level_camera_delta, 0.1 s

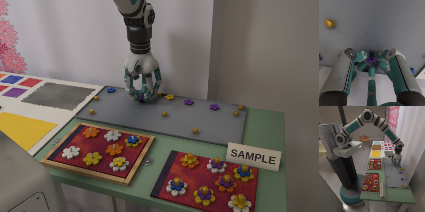R -67 462 815, -2 100 2, -49 -3 87, 31, tips 0 -24 147, 23 -7 146, 14 19 147, -14 19 146, -23 -7 146. Base. Camera 491, -2 53 85, 100 3 0

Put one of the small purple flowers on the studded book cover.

R499506500500500500501t500500500i500500500m500500500r500500500l500500500 B500500500
